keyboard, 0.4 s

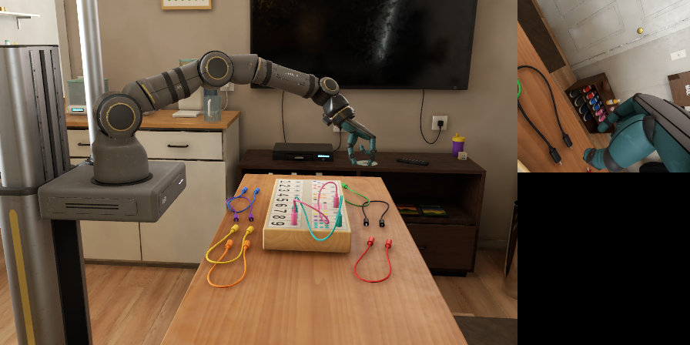R 277 310 1258, -5 93 -37, 99 0 -13, 16, tips 13 19 104, 13 59 105, 6 36 62. Base. Camera 465, 0 26 97, 100 0 0

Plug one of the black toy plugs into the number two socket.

> d4 f65 s21 k2 e1 x1
